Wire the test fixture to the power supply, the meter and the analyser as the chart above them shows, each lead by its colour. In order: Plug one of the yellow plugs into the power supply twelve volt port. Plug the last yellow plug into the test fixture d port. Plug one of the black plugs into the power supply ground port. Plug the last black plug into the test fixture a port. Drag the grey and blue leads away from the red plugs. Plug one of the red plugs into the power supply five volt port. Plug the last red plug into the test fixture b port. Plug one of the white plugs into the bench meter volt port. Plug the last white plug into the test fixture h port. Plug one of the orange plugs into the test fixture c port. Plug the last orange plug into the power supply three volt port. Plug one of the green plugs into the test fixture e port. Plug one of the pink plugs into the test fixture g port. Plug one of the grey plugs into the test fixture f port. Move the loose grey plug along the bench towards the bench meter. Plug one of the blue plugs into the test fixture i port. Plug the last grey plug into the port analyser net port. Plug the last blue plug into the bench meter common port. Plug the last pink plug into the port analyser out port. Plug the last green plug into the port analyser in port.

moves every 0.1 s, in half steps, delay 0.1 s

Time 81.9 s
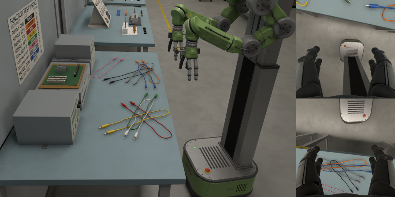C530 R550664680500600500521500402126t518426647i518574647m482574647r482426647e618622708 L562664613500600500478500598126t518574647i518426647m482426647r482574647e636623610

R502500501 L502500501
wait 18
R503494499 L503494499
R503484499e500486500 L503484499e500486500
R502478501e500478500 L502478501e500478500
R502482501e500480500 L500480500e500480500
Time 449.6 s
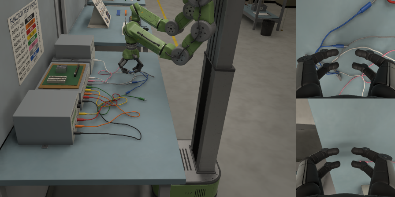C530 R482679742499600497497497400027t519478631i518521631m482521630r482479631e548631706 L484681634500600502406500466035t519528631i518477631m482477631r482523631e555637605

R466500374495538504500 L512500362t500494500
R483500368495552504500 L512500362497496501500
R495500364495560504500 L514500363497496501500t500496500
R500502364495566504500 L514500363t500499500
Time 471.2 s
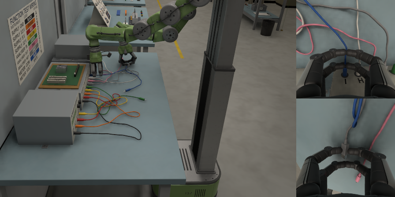C530 R477697711521597512403522490010t521486631i518512630m482505630r482495630e541638701 L436690644510599491508490401000t518507632i518494632m482491630r482507630e501611624

R506504526502512501500i497470477 Li500525480m500521484r500479484
R506506526502512501500i497470477 Lt500483487i500526479m500522483
R505506519500508500500i497470477 Lm500523483r500478483
Ri497470477 Lt500482486i500527478m500523482r500477482
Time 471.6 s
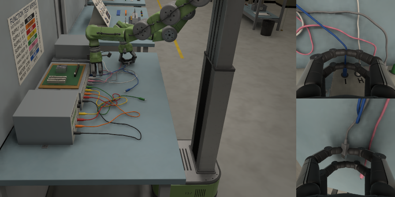C530 R477697715522597510402522498010t521486631i518512630m482505630r482495630e541638701 L436690644510599491508490401000t518507632i518494632m482492630r482507630e501611624

R504506505502500501500i497470477 Li500527477m500524482
R503506502i497470477 Lt500482485i500528476m500524481r500476481
Ri497471477 Lt500481484i500529475m500525480r500475480
Ri498472478m500473476r500528475
Rt499511493i499484491m500485490r500515490 L500494500t500484487i500525479m500522483r500478483
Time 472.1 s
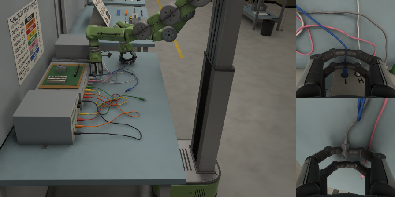C530 R477697716522597510402522499010t521486630i518512629m482505630r482495630e541638702 L436690644510599491508490401000t518507631i518494632m482492630r482507630e501611624

Rt500499500i500499500m500499500r500501500 L503494499t500495493i500511490m500510492r500491492
R503504502i500501500m500501500r500499500 L509484501t500507498i500493497m500495499r500506499
R504500500499498502500t500498500i500502500m500501500r500499500 L520470502501500503500t500511499i500488498m500491500r500511500
R505490499495498509500t500498501i500503500m500501499r500499499 L544462500507498508500t500512501i500486500m500490500r500512501
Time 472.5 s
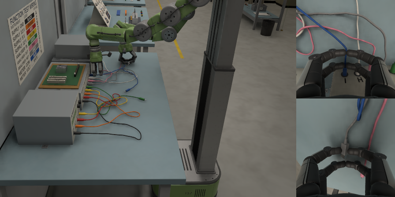C530 R477697716522597510402522499012t521485630i518512629m482507630r482493631e541638702 L437688644510599491508490401002t518510629i518492629m482490630r482509629e502613624

R505474496491498520500t500496500i500504500m500502499r500498499 L576468493513498514500t500507501i500489501m500493501r500508501
R505466482490498526500t499492502i500506501m500511500r500490500 L594476473514500515500t500502501i500496501r500503501
R508474454491498525500t499494501m500512501r500488500 L588486435508500509500t500499500i500500501
R506488432493498517500t499497500 L574496399505500503500i500502500r500499500
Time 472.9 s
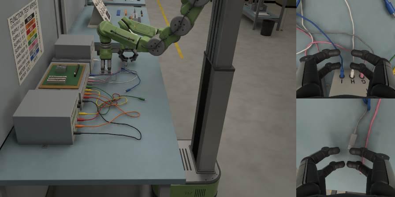C530 R478692712506600503400506496025t520478632i518518630m482515630r482486630e550639701 L453682639499600499509499400023t518519631i518480631m482482630r482519631e526632615

R501496434494500510500t499501499 L562502383
R498498451495500509500t499503499m500502500 L557504380
R501500475i500501500 L557502380
L559502381
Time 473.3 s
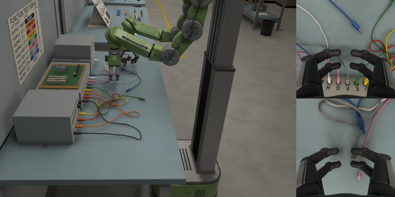C530 R477691701500600500400500496024t519479630i518519630m482519631r482481630e554640700 L465682615499600501509501400020t518518631i518482630m482481630r482518631e540638605

L561502381
L561502381
L559500381
L559502381
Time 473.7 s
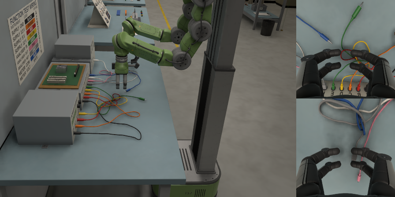C530 R478691701500600500400500496024t519480630i518520630m482520631r482480630e554640700 L477682590499600501509501400020t518518631i518482630m482481630r482518631e551640599

L557502380e528508488
Re500496500 L559502381
L559502381e513502489
L559500381
